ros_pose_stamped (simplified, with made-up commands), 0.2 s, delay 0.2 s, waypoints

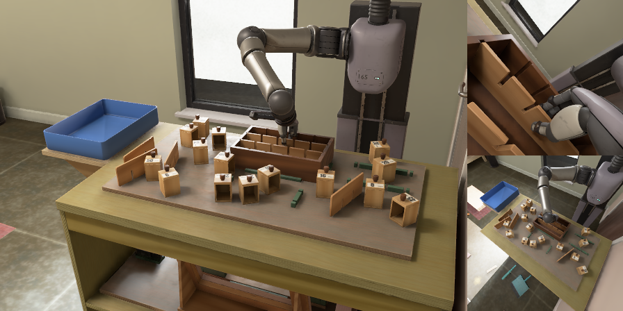R 378 -203 68, 0 0 -100, -100 0 0, 4, tips 12 30 105, 21 47 106, 6 47 105, -9 34 49. Base. Camera 1661 190 721, -81 -36 -46, -39 92 -3
pose: {position: {x: 0.3782, y: -0.2028, z: 0.0675}, orientation: {x: 0.706, y: -0.708, z: -0.001, w: 0.002}}
gripper: {position: 0.0040}
thumb: {thumb_x: 0.0122, thumb_y: 0.0305, thumb_z: 0.1047}
index: {index_x: 0.0207, index_y: 0.0471, index_z: 0.1057}
middle: {middle_x: 0.0057, middle_y: 0.0471, middle_z: 0.1051}
ring: {ring_x: -0.0087, ring_y: 0.0339, ring_z: 0.0493}
base: {forward: 0.0000, left: 0.0000, turn_left: 0.000}

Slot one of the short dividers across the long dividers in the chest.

pose: {position: {x: 0.3784, y: -0.2018, z: 0.0888}, orientation: {x: 0.703, y: -0.711, z: 0.001, w: 0.003}}
gripper: {position: 0.0127}
thumb: {thumb_x: 0.0122, thumb_y: 0.0255, thumb_z: 0.1047}
index: {index_x: 0.0198, index_y: 0.0519, index_z: 0.1058}
middle: {middle_x: 0.0057, middle_y: 0.0521, middle_z: 0.1051}
ring: {ring_x: -0.0087, ring_y: 0.0339, ring_z: 0.0545}
base: {forward: 0.0005, left: -0.0002, turn_left: -0.001}
